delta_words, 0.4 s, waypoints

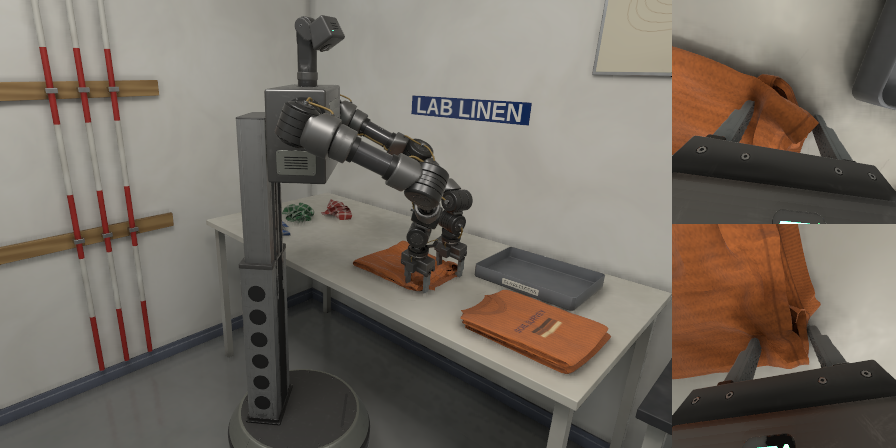R 287 717 1459, 6 98 20, 68 11 -72, 67. L 432 718 1592, 9 97 21, 68 9 -73, 80. Base. Camera 736, 0 32 95, 100 -1 0

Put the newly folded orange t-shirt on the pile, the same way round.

R left 3 down 3 away 4 tipleft 1 close 11 L left 4 down 2 away 5 ccw 1 close 13 B500500500
